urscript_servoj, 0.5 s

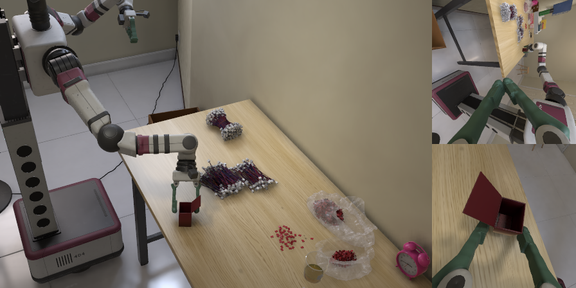R joints 10 67 66 -155 94 95, 301 -660 35, -28 -59 -76, -90 43 0, 54. L joints 33 47 105 115 -96 52, 438 178 212, -11 -87 -49, 9 -50 86, 0. Torso joints 661. Camera -148 -1597 1153, 39 67 -63, 88 -46 6
servoj([0.1697, 1.1718, 1.1485, -2.7064, 1.6342, 1.6619]) # right
rq_move(117) # right
servoj([0.5792, 0.8241, 1.8326, 2.0144, -1.6704, 0.9089]) # left
rq_move(255) # left
set_torso([0.661])

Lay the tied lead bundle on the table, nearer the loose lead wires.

servoj([0.2347, 1.2587, 1.3629, -2.6233, 1.9003, 1.7153]) # right
rq_move(88) # right
servoj([0.5793, 0.8237, 1.8334, 2.0139, -1.6703, 0.9100]) # left
